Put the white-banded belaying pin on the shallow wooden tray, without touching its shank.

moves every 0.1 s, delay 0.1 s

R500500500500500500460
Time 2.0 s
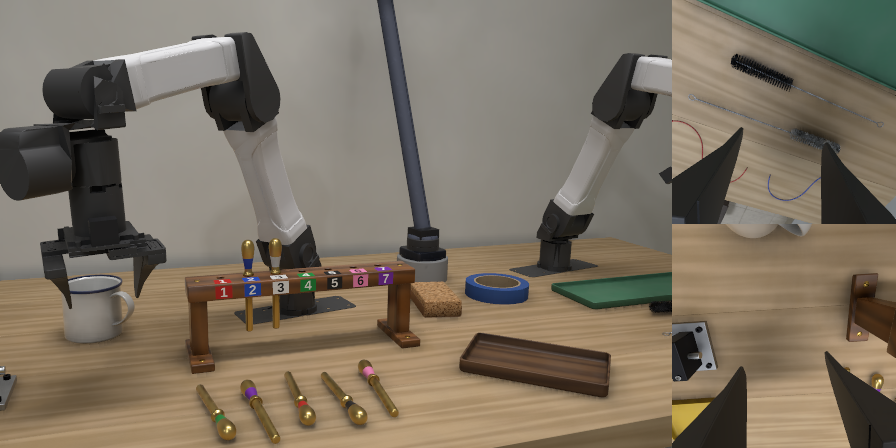C512 R430568433501600501589499545075 L657568495498600499588502548075

R506494499499504502460
R515485498496511505463
R529473498493518509500
R544460499488522512500
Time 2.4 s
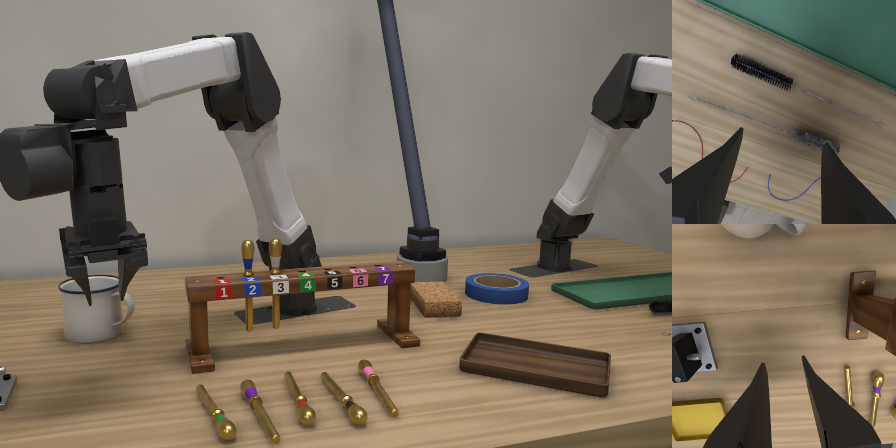C512 R432567433500600500591500541034 L657568495498600499588502548075

R553450502484524515500
R556447506480526515500
R552453511479527514500
R547461515478528512500
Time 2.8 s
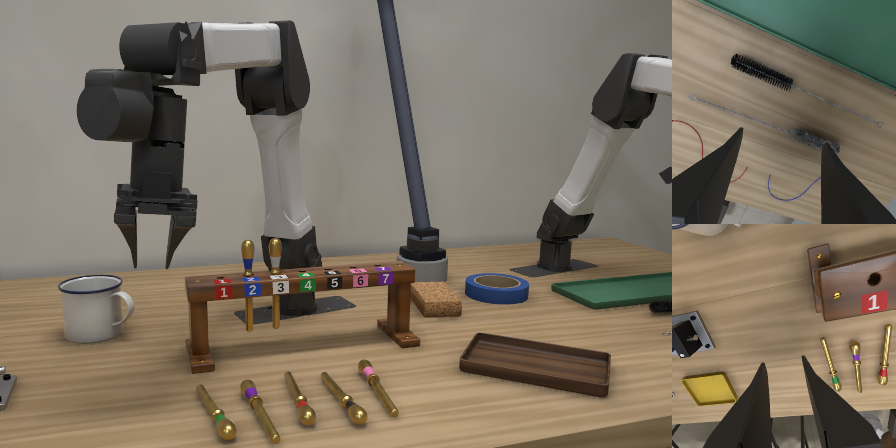C512 R450553433488598485596516524034 L657568495498600499588502548075

R541469517478528510500
R536473518476527508500
R532477518475527507500
R528479518474526506500
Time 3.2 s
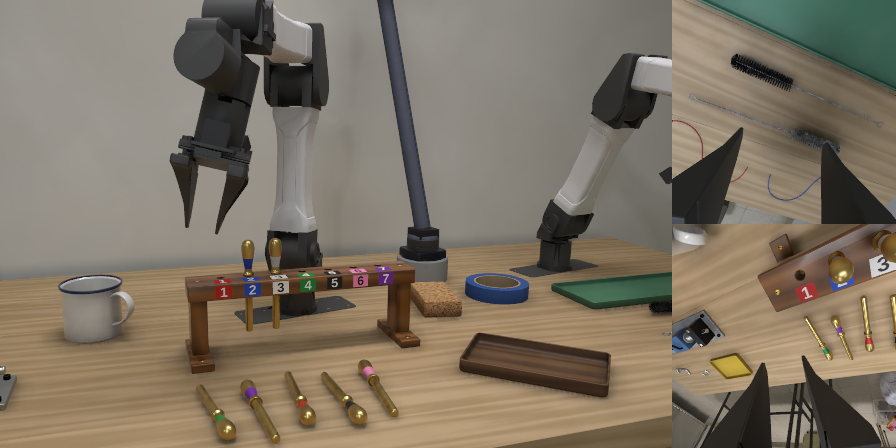C512 R463544439477592469597525501034 L657568495498600499588502548075

R525482518473526505500
R522485518473526503500
R518487518472526502500
R515489517472526500500
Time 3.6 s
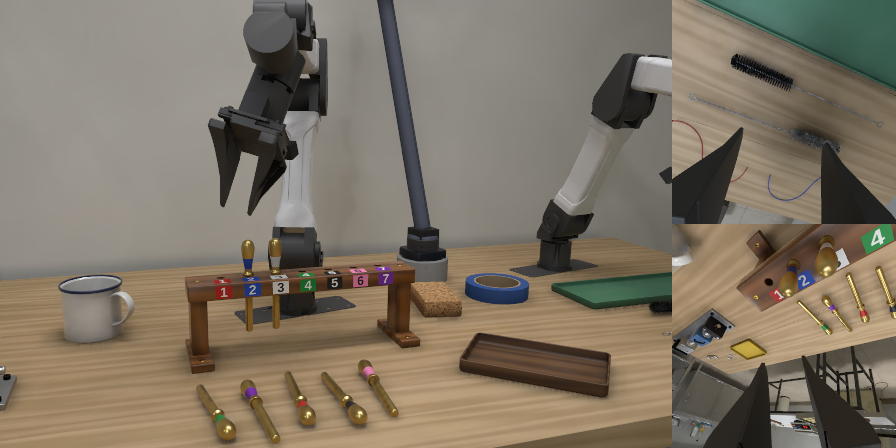C512 R472539446468582453595524479034 L657568495498600499588502548075

R511491516472525499500
R509493515472525498500
R507496514471525496500
R507499512471524495500
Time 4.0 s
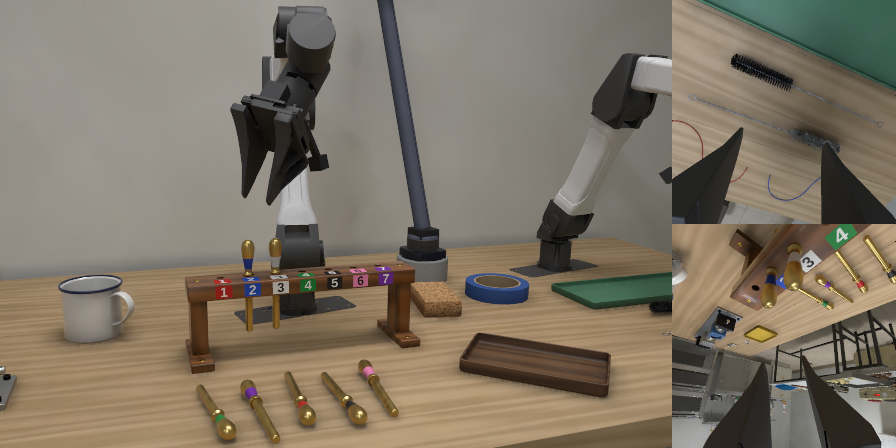C512 R478537451462571440590514460034 L657568495498600499588502548075

R506504512473521494500
R506510513478516494500
R505516511484511495500
R505519508489507496500
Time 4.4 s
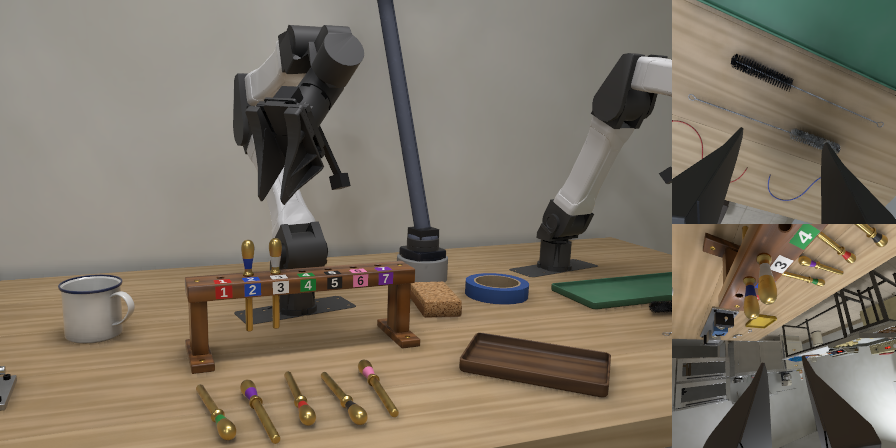C512 R483539455461560430586498450034 L657568495498600499588502548075

R502517504492505497500
hold
R497505500
hold
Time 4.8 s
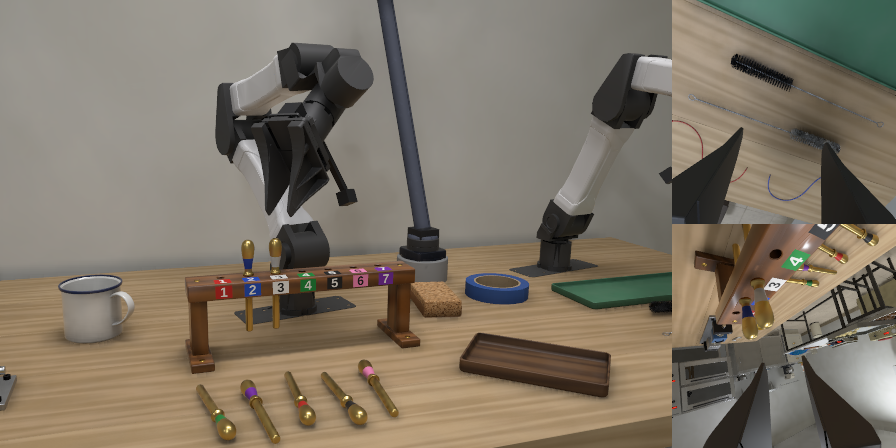C512 R484544456461558428585493448034 L657568495498600499588502548075

hold
R498506499
R499514500497503500500
R499524501
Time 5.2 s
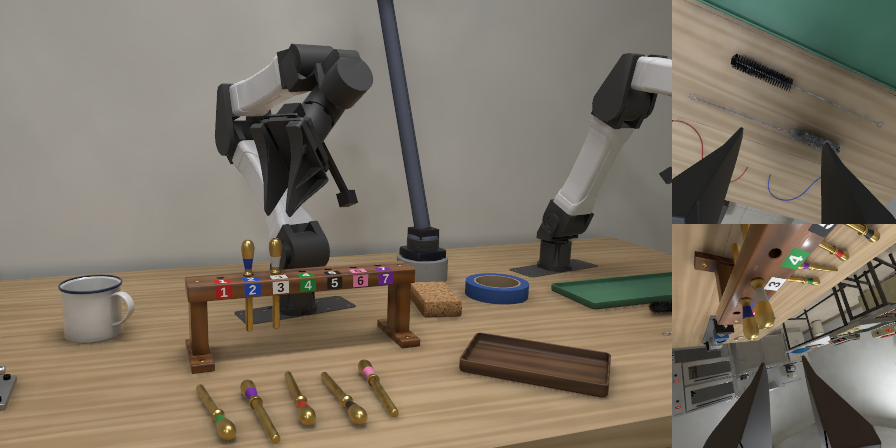C512 R484545456460557428585493447034 L657568495498600499588502548075

R499531501498502501500
R498531500499503502500
R496527499501504502500
R497518498500504502500
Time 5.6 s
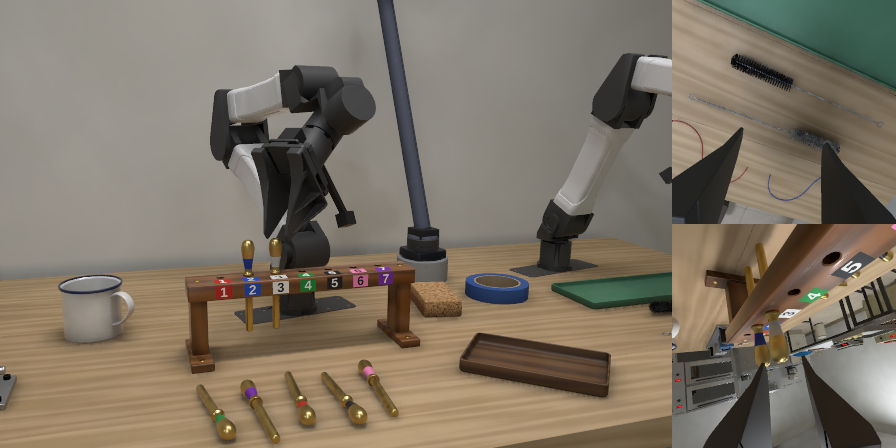C512 R483554458458559431584497446034 L657568495498600499588502548075

R498509497499503501500
hold
R499502496
hold
R499503496499501500500
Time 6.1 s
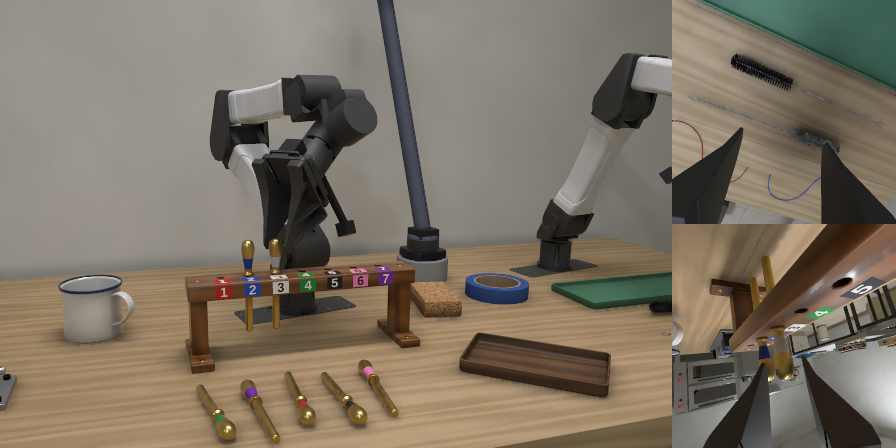C512 R483556458457559432584498445034 L657568495498600499588502548075

R499505496499500499500
R499506496500499499500
hold
hold
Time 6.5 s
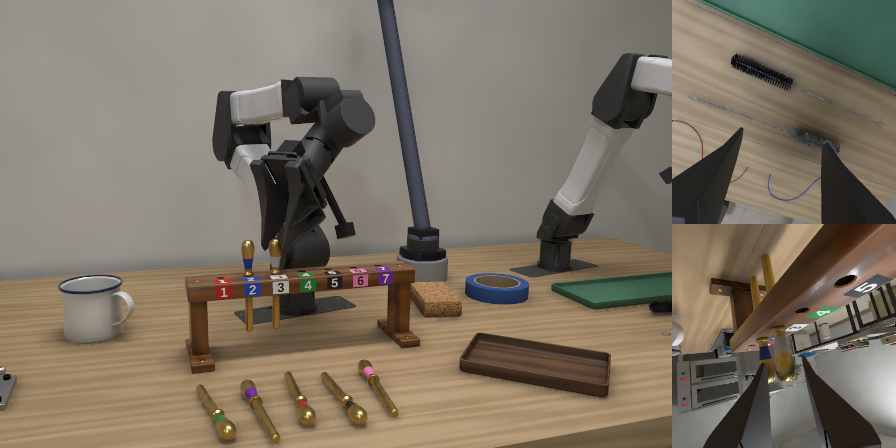C512 R482557458456559432583498444034 L657568495498600499588502548075

hold
R504504498500498499481
R503504499
hold
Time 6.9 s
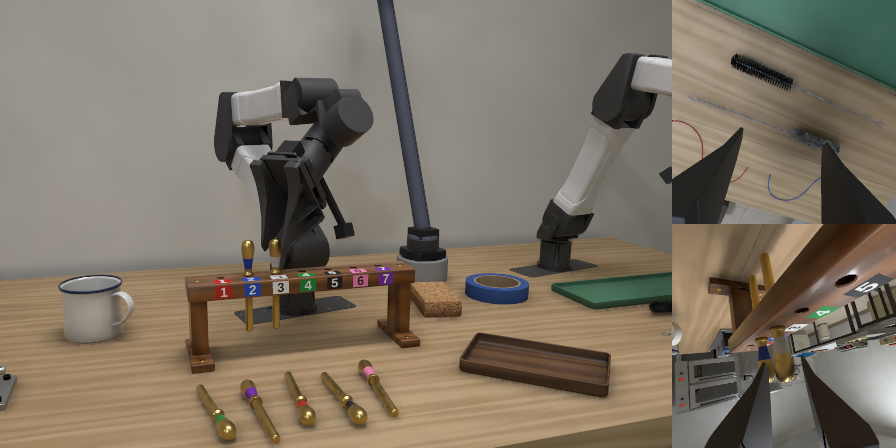C512 R482557457457559431583497445017 L657568495498600499588502548075

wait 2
R501502498500500499497
R499498497499501500500
R497490497
R497480499500501501500
R496467501501501501500
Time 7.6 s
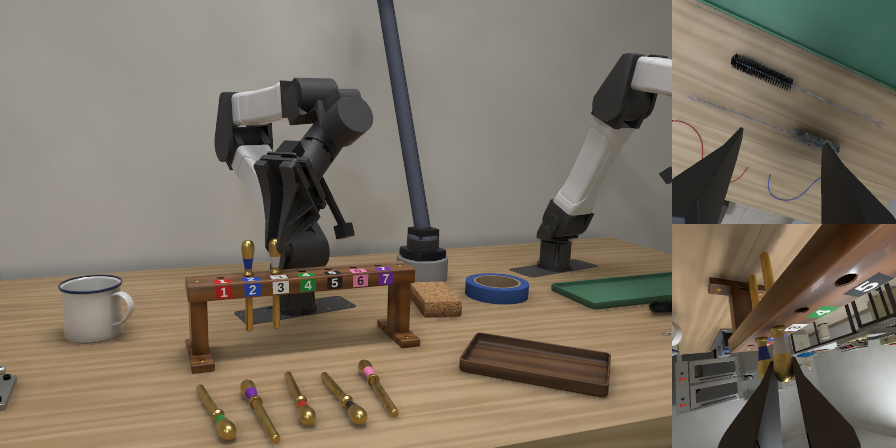C512 R482556457456559432583497444017 L657568495498600499588502548075

R496454502
R495448503501501502500
R494446504
R495447503
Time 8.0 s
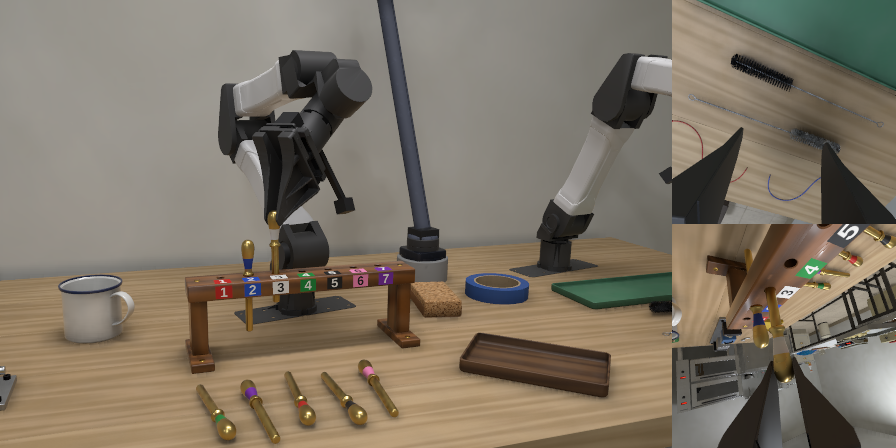C512 R482543457457559432583497444017 L657568495498600499588502548075

R496450501500500502500
R497461501500500501500
R496476502
hold
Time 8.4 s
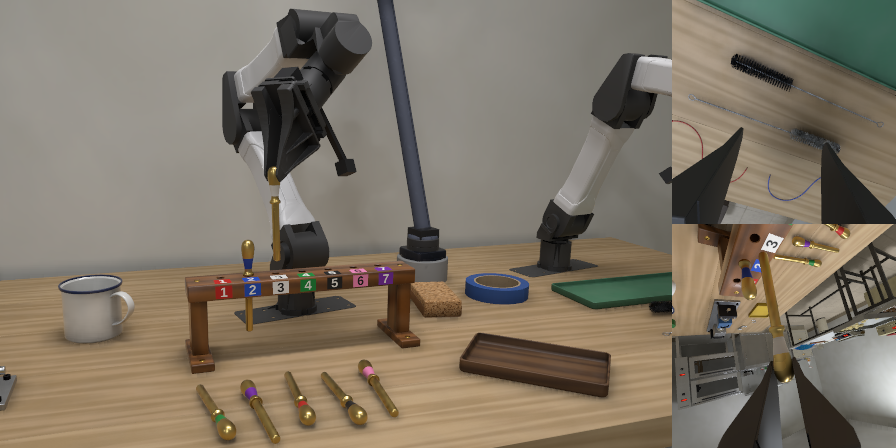C512 R482530456457557430583494444017 L657568495498600499588502548075

hold
R499497502503499502490
R509497499505493501500
R520496495509486501500
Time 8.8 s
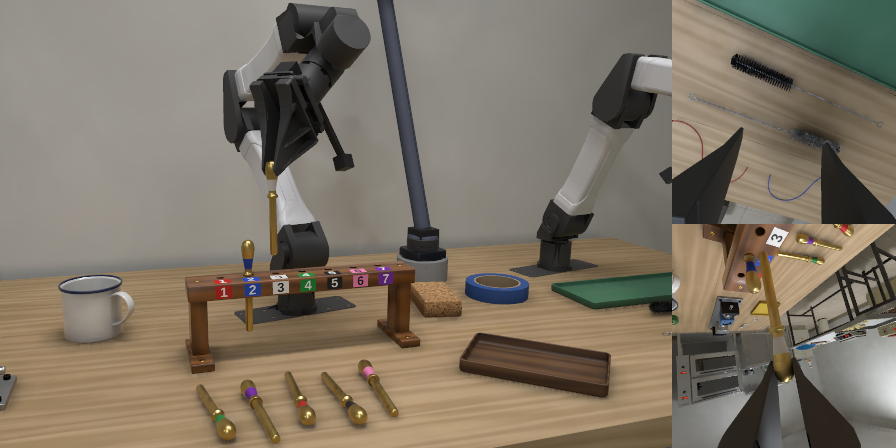C512 R481530457456558432583497444017 L657568495498600499588502548075

R530493489512479501500
R537489483514474501500
R541488479515472502500
R545487476515470502500
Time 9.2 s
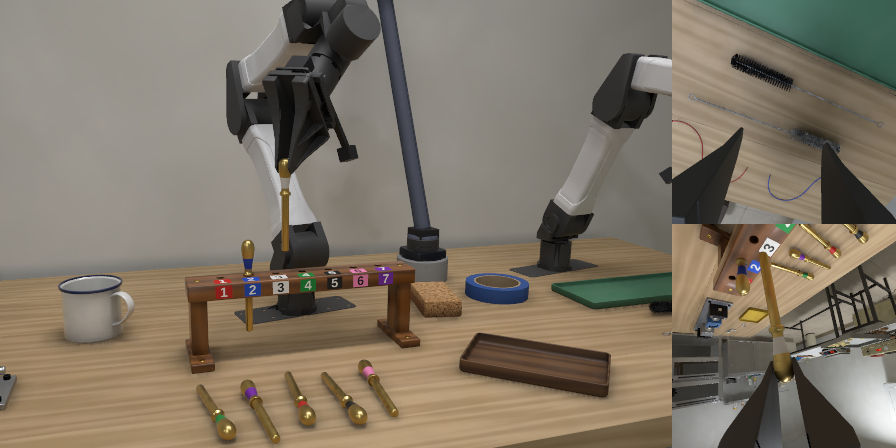C512 R489528453466566433591505460017 L657568495498600499588502548075

R548488475514470502500
R551490476513469502500
R553495478513469502500
R553497481513470502500
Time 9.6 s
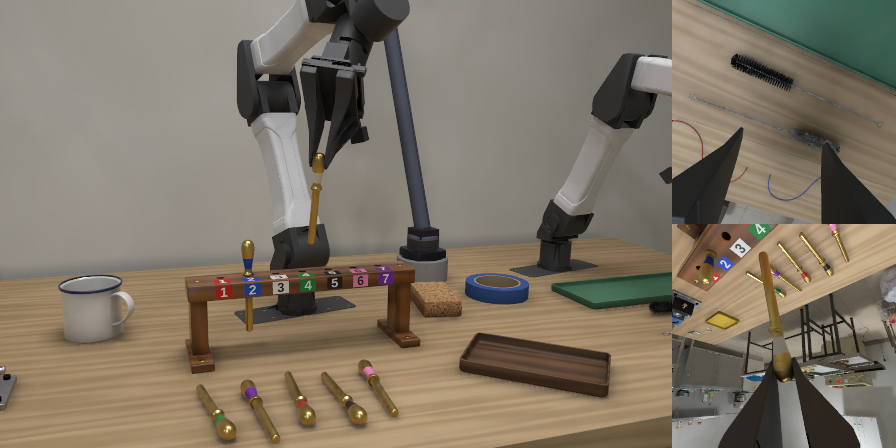C512 R502526446480575436598513485017 L657568495498600499588502548075

R553499482512470501500
R554501483512471501500
R555505486513471502500
R556507488513470502500
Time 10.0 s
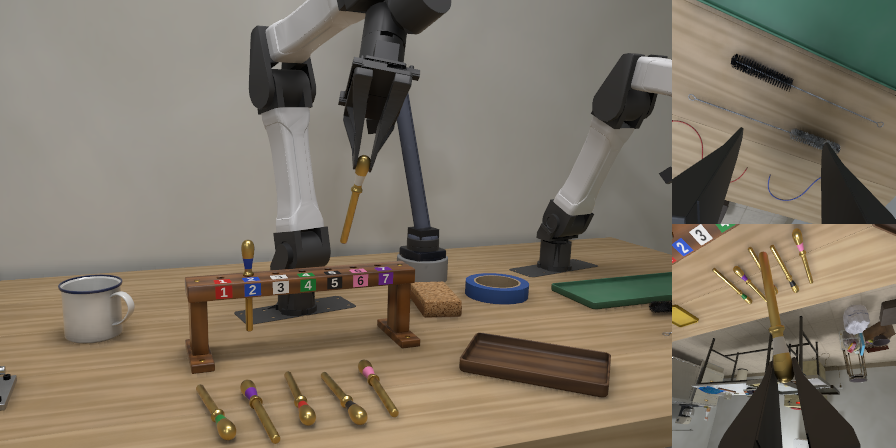C512 R516527440493581442598516511017 L657568495498600499588502548075

R556510491513470502500
R555513495513470502500
R554516498513470502500
R554518501513470502500
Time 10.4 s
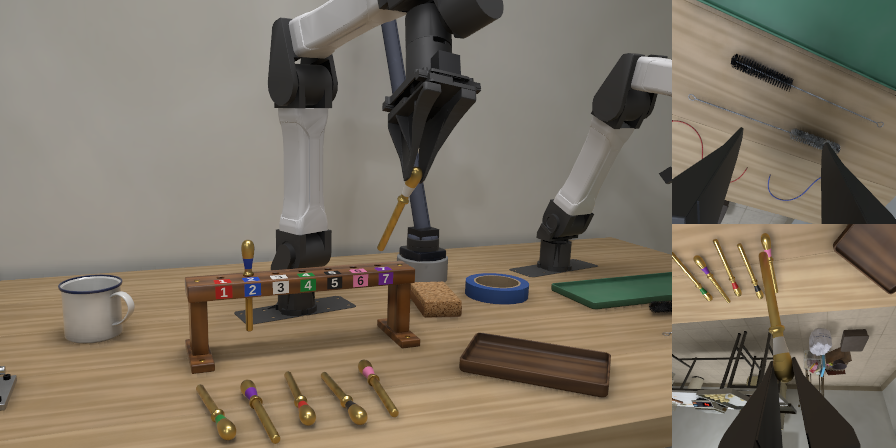C512 R532531437504587451592516537017 L657568495498600499588502548075

R555520502514470502500
R556522503514471502500
R557525505514471502500
R557529508513471502500
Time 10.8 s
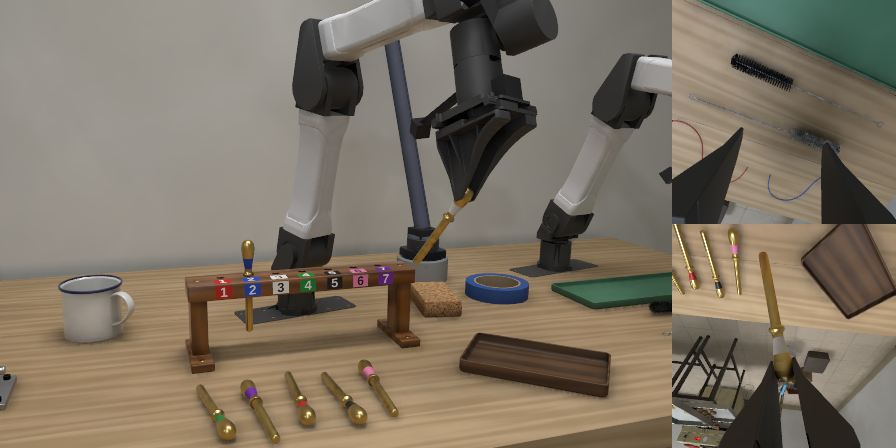C512 R548538436513592464579513560017 L657568495498600499588502548075

R557532510513470501500
R558535510512470500500
R561538508511471499500
R562541506509473498500
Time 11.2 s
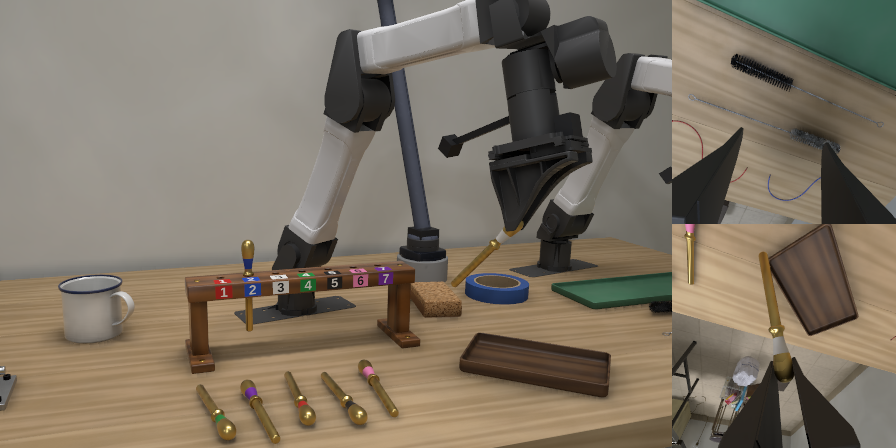C512 R563548438518596478562507579017 L657568495498600499588502548075

R557544508508476498500
R549546510507480499500
R532545514507485502500
R518541515508490504500
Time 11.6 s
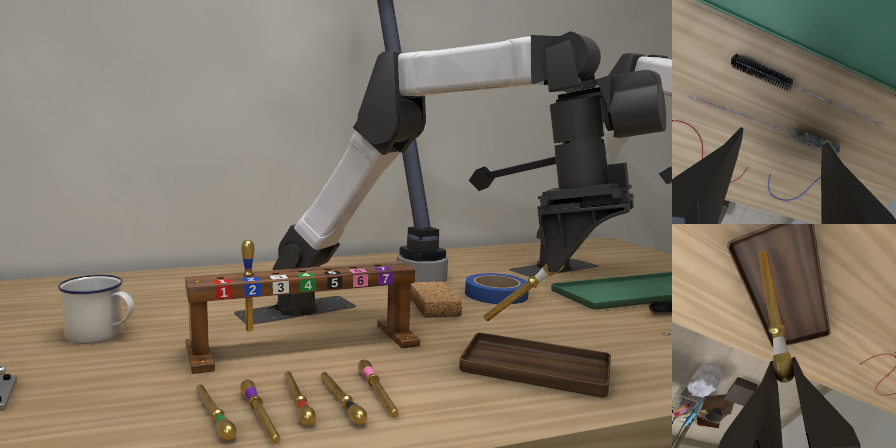C512 R576561441518598489546501589017 L657568495498600499588502548075

R508530512506493503500
R503523509505496503500
R502517505
hold
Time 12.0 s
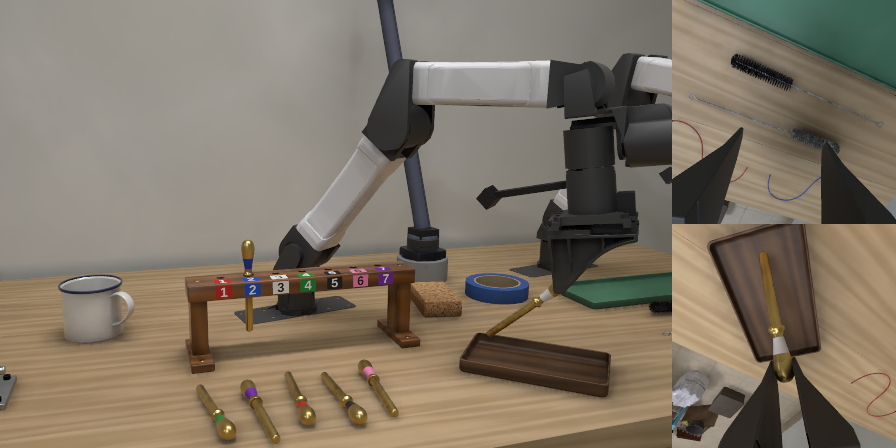C512 R577566443516599493542500591017 L657568495498600499588502548075

R505510502
R507510499499498496500
R510513495497499492500
R513527495498499494500
R518532495498500495500
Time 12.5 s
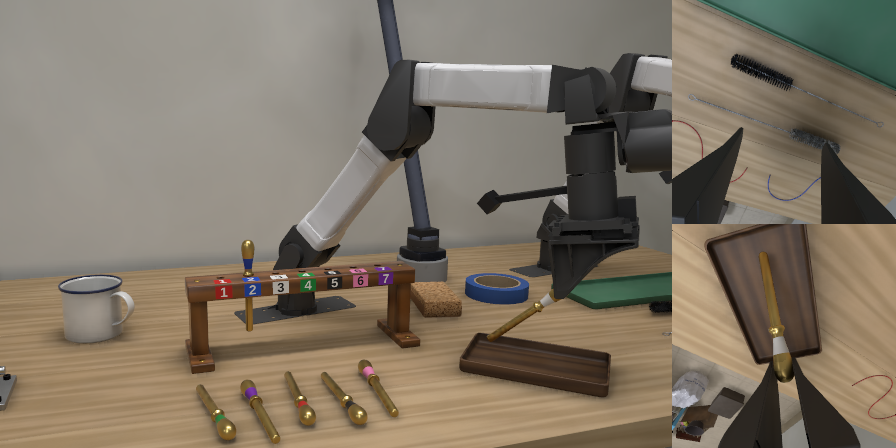C512 R577572443515599494543500591017 L657568495498600499588502548075

R529523489496500492500
R536525485495500491500
R535537487497500493500
R530549490498500495500
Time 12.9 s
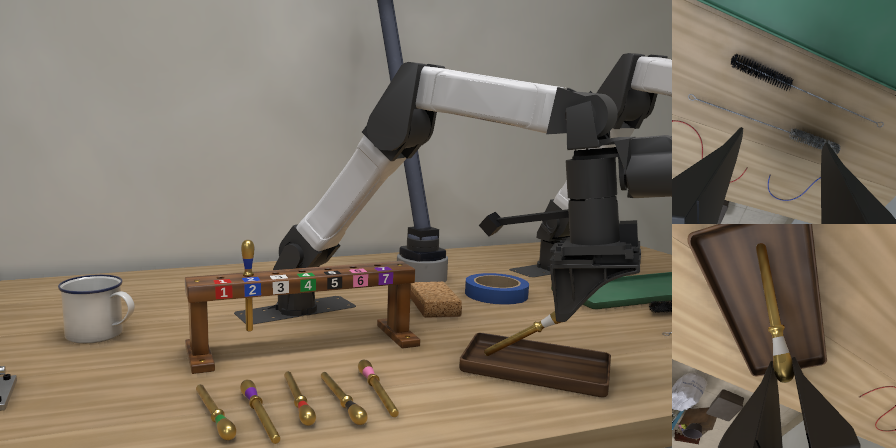C512 R579577441517598492543500591017 L657568495498600499588502548075

R523551494500500498500
R514547499501500500500
R507541503502500501500
R503535507503500502500
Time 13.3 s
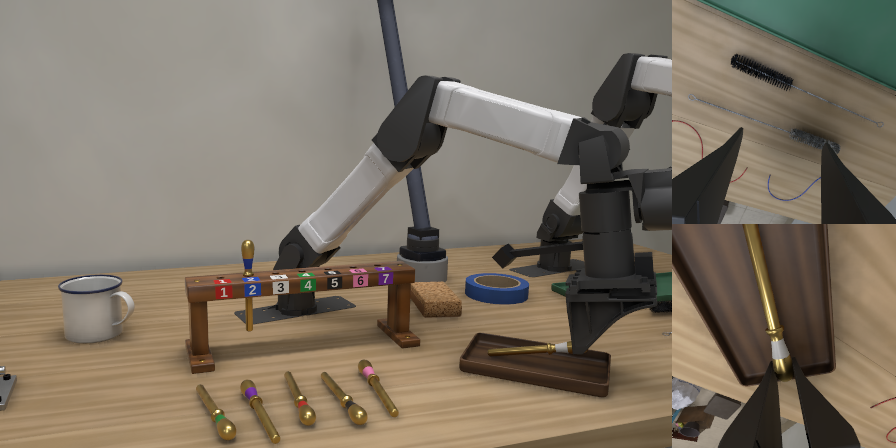C512 R584587439518598491542500591017 L657568495498600499588502548075

R501528508503500503500
R501522507
hold
hold
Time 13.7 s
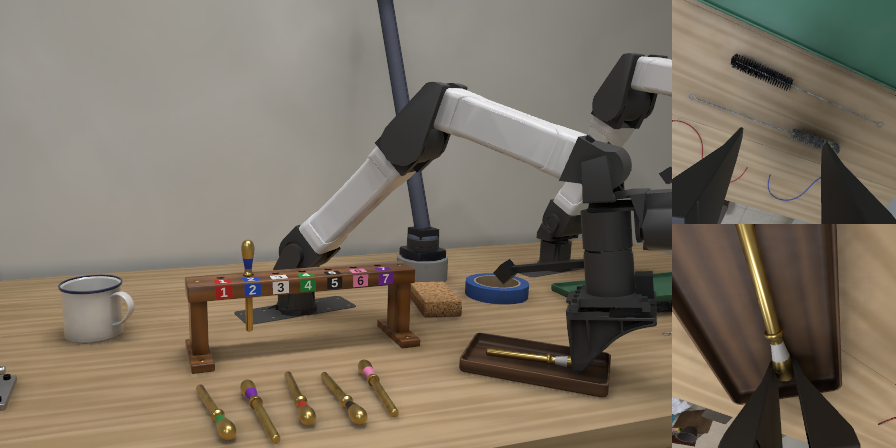C512 R584591440517598492542500591017 L657568495498600499588502548075

R500506506502500501540
R499497507502500502540
R497488508503500502530
R495478509
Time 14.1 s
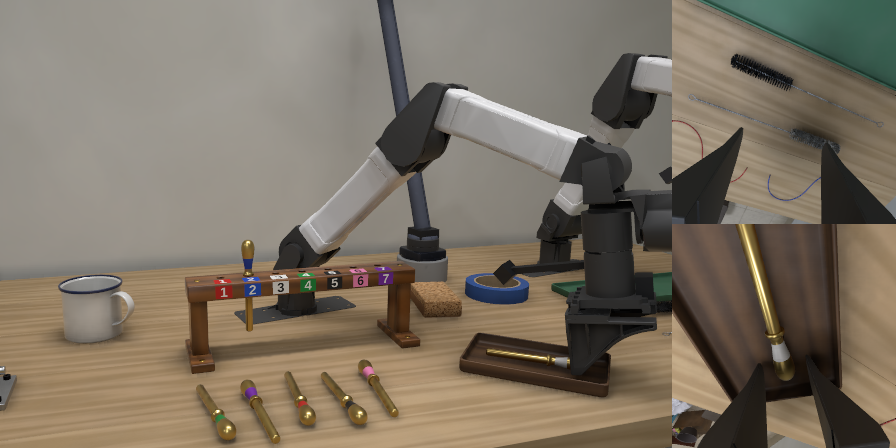C512 R583591440516598492542500591058 L657568495498600499588502548075

R497463508502500501500
R498450507501500499500
R496440509500500498500
R492437512499500497500
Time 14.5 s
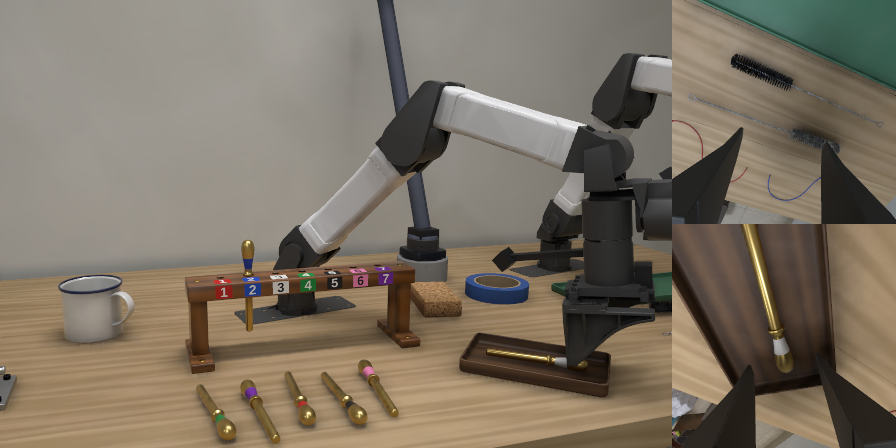C512 R583584440515599493542500591060 L657568495498600499588502548075

R484444517501500499500
R479451520501500500500
R482462517
hold
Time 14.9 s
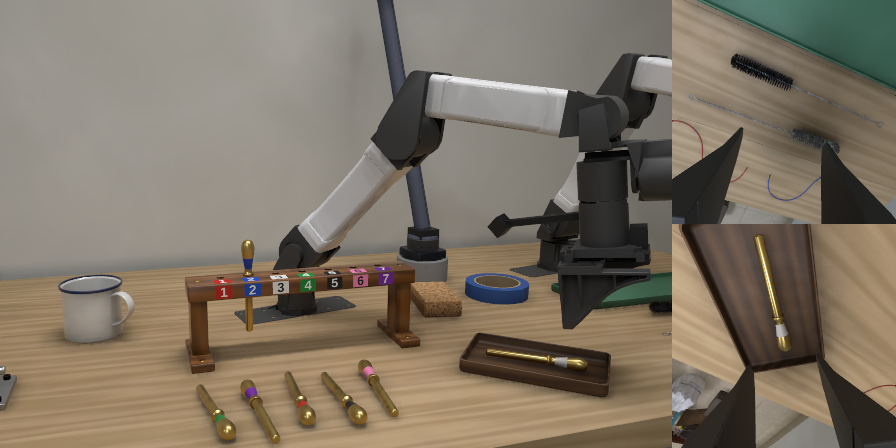C512 R579573442515599493542500591060 L657568495498600499588502548075

R491483511501500500500
R493491510
hold
hold
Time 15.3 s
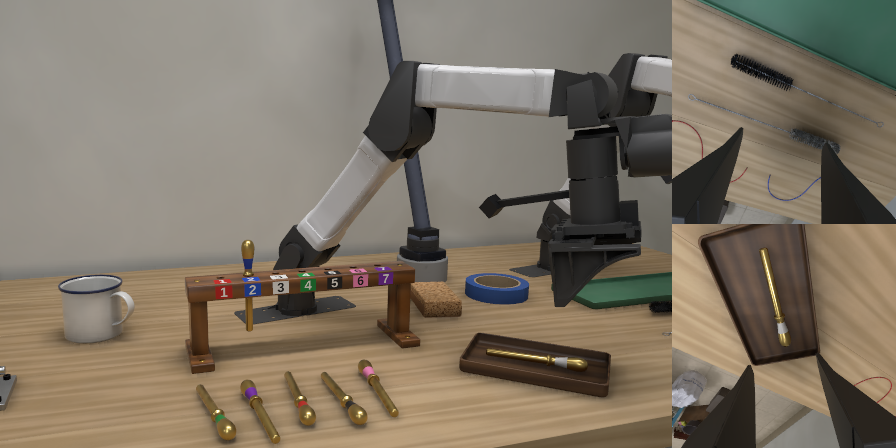C512 R578569443516598493542500591060 L657568495498600499588502548075

hold
hold
hold
hold
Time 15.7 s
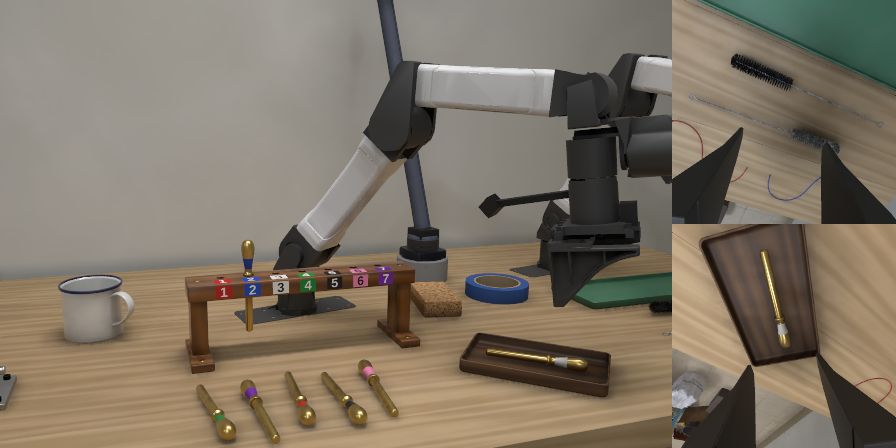C512 R578569443516599493542500591060 L657568495498600499588502548075

hold
hold
hold
hold
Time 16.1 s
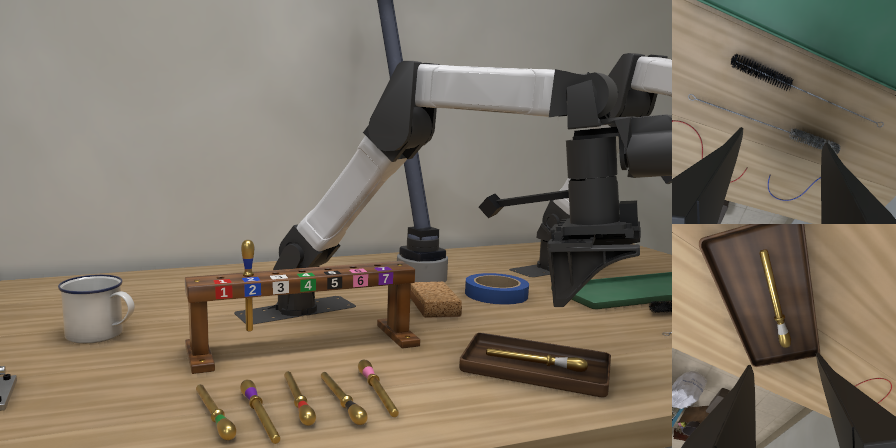C512 R578569443516599493542500591060 L657568495498600499588502548075

done
